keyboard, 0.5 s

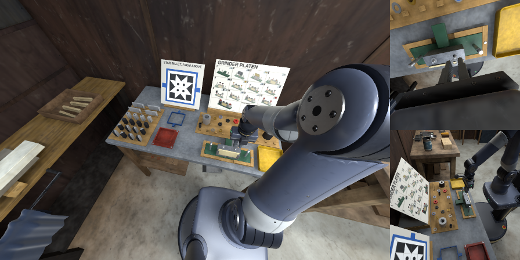R 217 578 325, 0 100 0, 99 0 -14, 17. Base. Camera 703, 0 81 59, 100 0 0

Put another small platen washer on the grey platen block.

> f26 x8
